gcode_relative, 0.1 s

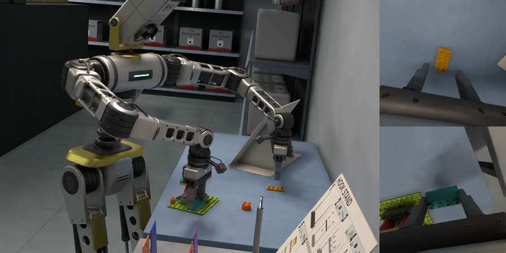R 408 -51 71, 0 1 -100, 19 -98 0, 62. L 449 423 63, 0 0 -100, -44 90 0, 55. Base. Camera 1258 -1304 675, -56 79 -23, 80 59 7

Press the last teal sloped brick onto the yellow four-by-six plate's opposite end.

T1 G91 G1 X-2.7 Y4.1 Z18.7 A0.1 B-0.1 C6.3 S52.3
